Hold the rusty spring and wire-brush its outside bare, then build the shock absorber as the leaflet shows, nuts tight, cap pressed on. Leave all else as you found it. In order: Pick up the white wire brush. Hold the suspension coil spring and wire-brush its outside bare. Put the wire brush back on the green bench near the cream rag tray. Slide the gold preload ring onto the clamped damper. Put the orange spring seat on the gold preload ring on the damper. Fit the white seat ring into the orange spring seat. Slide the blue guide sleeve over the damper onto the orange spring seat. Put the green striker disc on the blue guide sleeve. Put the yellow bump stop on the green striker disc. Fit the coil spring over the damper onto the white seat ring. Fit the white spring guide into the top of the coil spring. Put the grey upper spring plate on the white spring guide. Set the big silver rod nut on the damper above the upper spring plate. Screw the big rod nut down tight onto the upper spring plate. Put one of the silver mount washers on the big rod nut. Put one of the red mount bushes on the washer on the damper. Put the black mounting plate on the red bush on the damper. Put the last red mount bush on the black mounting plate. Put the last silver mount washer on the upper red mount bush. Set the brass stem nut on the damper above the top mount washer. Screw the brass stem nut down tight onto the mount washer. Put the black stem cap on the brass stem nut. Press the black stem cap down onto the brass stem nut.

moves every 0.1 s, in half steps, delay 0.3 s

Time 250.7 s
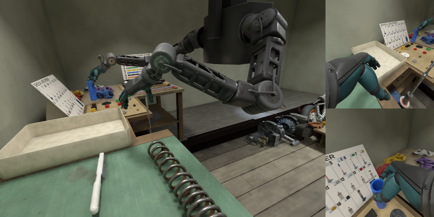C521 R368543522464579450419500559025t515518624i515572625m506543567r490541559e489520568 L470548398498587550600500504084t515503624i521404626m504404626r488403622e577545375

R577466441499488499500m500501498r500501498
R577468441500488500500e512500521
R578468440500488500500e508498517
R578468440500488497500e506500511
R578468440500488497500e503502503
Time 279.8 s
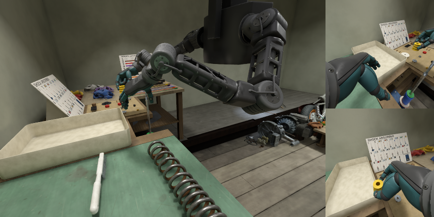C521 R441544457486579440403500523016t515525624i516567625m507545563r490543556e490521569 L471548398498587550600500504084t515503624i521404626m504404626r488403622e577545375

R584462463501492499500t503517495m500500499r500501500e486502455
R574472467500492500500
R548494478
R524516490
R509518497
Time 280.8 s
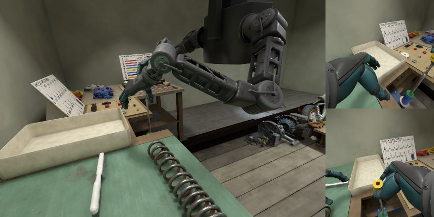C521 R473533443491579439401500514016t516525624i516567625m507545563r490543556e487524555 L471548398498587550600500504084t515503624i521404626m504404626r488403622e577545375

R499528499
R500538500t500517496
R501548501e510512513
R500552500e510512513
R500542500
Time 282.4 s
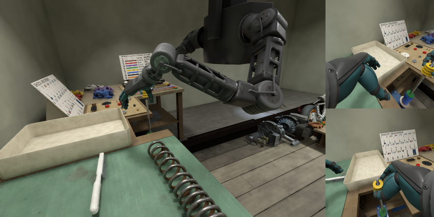C521 R472550443491579439401500514016t515525624i516567625m507545563r490543556e492530559 L470548398498587550600500504084t515503624i521404626m504404626r488403622e577545375

R500596500t502518495e520522509
R500604500e523526506
R500606500e524530502
R500606500e525532497
R500602500e524530493
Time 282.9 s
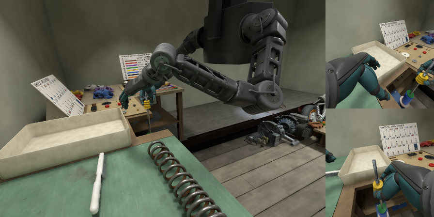C521 R472570443492579439401500514016t515525624i516567625m507545563r490543556e497536560 L470548398498587550600500504084t515503624i521404626m504404626r488403622e577545375

R500594500e521526490
R500574500e517520492
R501552501
R500534500
R499524501
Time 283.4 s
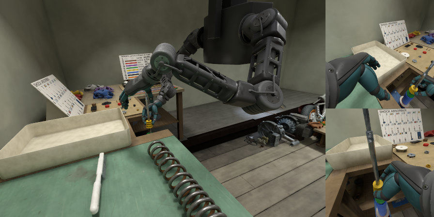C521 R472597443492579439401500514016t516525624i516567625m507545563r490543556e503543558 L471548398498587550600500504084t515503624i521404626m504404626r488403622e577545375

hold
R500502500
hold
hold
Rt501509498i501491498 L504502493496498499500t500502500i500498500m500498500r500498500
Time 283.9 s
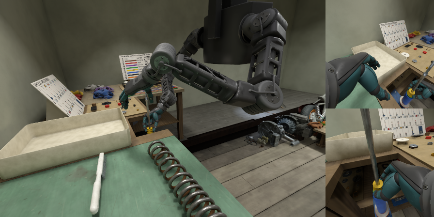C521 R472604443491579439401500514016t516525624i516567625m507545563r490543556e504545557 L470548398498587550600500504084t515503624i521404626m504404626r488403622e577545375

R500498500t500499500i500499500 L510506485489496497500
R501488504t500498500i500502500 L516512470477494494500
R503476511t500496500i500504500 L523518458468492493500
R503464528t500494500i500508500m500499503r500499502 L532524444458488491500
R504454544m500499506r500499505e491472548 L539530434451486487500
R507442547t499497500m500500507r500499505e488464554 L540532433448484487500
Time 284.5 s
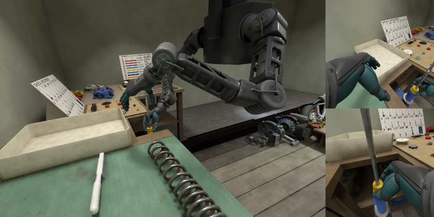C521 R472603444492579439401500514019t516523624i515569625m507545563r490543556e504544559 L473550392499592539600498508088t515505624i521401626m504402626r488401622e580543372

R504426541500498500500m500500506r500499505e488462548 L539532431446484488500
R498408530500494506500m500500506r500499505e485458545 L539532431446484488500
R490398527501488513500r500499504e484452544 L539534431446484485500
R477414542504478524500r500499503e492440561 L538536430446484485500
R468440559505468537500e508432582 L536534431448486487500
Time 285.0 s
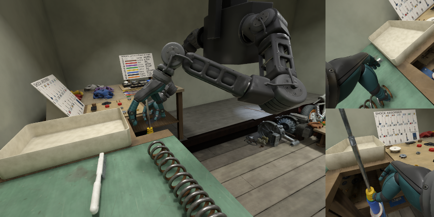C521 R474586454492579439401499513027t515517624i515576625m507544570r490542562e501535572 L484559372507600493597495524088t515505624i521402626m504402626r488401622e589539364

R464460569505462542500e523430589 L533532442455488488500
R464468569504462544500e532432584 L529528452463490491500
R468474562505466540500 L519518465475492494500
R474480551504470533500 L510510479483496497500
R481486535503480523500 L504504490492498497500
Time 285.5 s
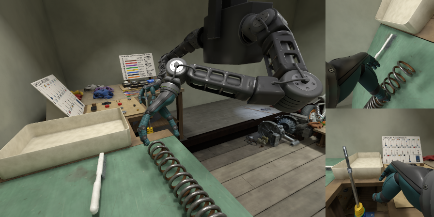C521 R467569466485578439404474490027t515517624i515576625m507544574r490541566e502521588 L493566355521587455593497537088t515505624i521402626m504402626r488401622e593537362

R490492521501488513500
R494496508500494506500 L499500499500500500500
hold
hold
hold
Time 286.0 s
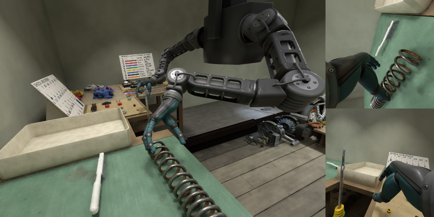C521 R461564479479575437420450467027t515517624i515576625m507544574r490541566e509510600 L496569349525579444591500541088t515505624i521402626m504402626r488401622e594537361

L499512501
L496524501
L494538500500498500500
L493546499
L496548499
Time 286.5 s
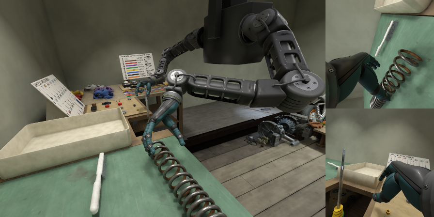C521 R460564479479575437420450467027t515517624i515576625m507544574r490541566e509510600 L496571349525579444591500541088t515505624i521402626m504402626r488401622e594537362

L500544500
L501542501
L500540500
L500536500
L500528500
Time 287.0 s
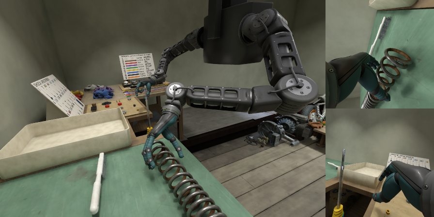C521 R460564479479575437420450467027t515517624i515576625m507544574r490541566e509510600 L495584349526579444591500542088t515505624i521402626m504402626r488401622e593541365

L500516500
hold
hold
Li500504500m500504500r500504500
hold
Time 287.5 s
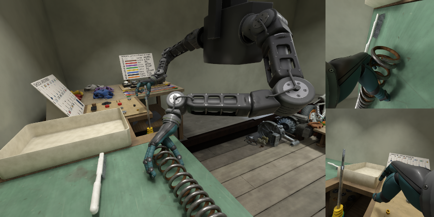C521 R460564479479575437420450467027t515517624i515576625m507544574r490541566e509510600 L495589349525579444591500542088t515505624i521402626m504402626r488401622e594543367

Li500504500m500504500r500504500
Li500504500m500504500r500505500
Li501505500m500504500
Lm500505500r500505500
Li501505500m500505500r500505500
Li500505500m500505500r500505500
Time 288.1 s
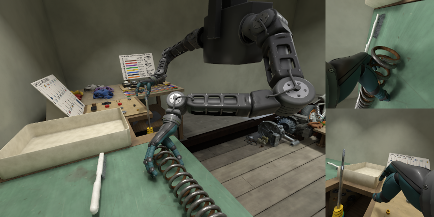C521 R460564479479575437420450467027t515517624i515576625m507544574r490541566e509510600 L495589349525579444591501542082t515505624i520407625m504408626r488408622e594543366

Li500506500m500505500r500505500
Li500506500m500505500r500505500
Li501506500m500505500r500505500
Li501506500m500505499r500505500
Li501506500m500505499r500505500
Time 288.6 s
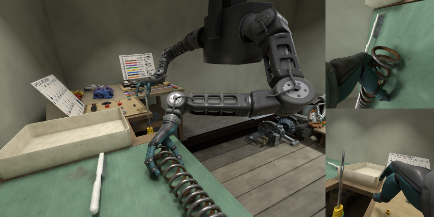C521 R460564479479575437420450467027t515517624i515576625m507544574r490541566e509510600 L495589349525579444591501542076t515505624i520412625m504415626r488416622e594543367

Li500506500m500505500r500505500
Li500505500m500500501r500505500
Li500505500m500499500r500505500
Li501505500r499505500
Lr499505500
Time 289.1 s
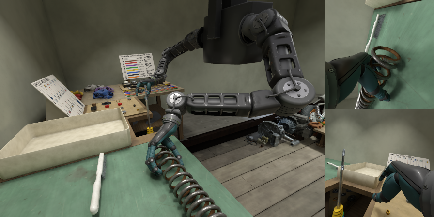C521 R460564479479575437420450467027t515517624i515576625m507544574r490541566e509510600 L495589349525579444591501542070t515505624i520418625m504421626r488423622e594543367

Li501505500r500505500
Lr500505500
Li500505500r500506500
Li500505500r500506500
Lr500501500
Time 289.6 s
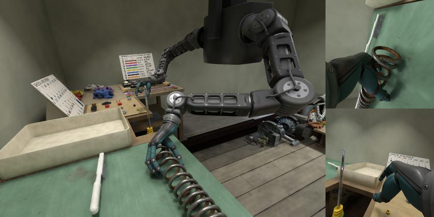C521 R460564478479575437420450467027t515517624i515576625m507544574r490541566e509510600 L495589349525579444591501542069t515505624i521422625m504419625r487430622e594543366

Li500504500
Li501505500
Li501502500
Lt500483502i500508499m500504500r501496499
Lt501465500i500517496m500509498
Lt503453496i499524493m500513497r500497499
Lt503464495i500523493m500513497r500505499
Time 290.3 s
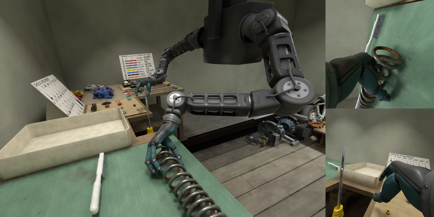C521 R460564478479575437420450467027t515517624i515576625m507544574r490541566e509510600 L494589349525579444591501542067t515505624i521426626m504419625r487432622e594543366

Lt501465492i499526492m501517496r501510498
hold
L501500501t499467492r501508498
L501490501503500500500
L501478504507500501500
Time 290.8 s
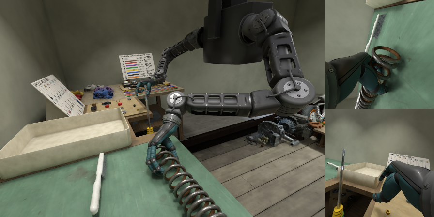C521 R460564478479575437420450467027t515517624i515576625m507544574r490541566e509510600 L495589349525579444591501542045t517486625i521429624m504423625r488432621e594543366

L499468504508500503500
L494464503510500504500
L494472503
L496482501
Lt499467493
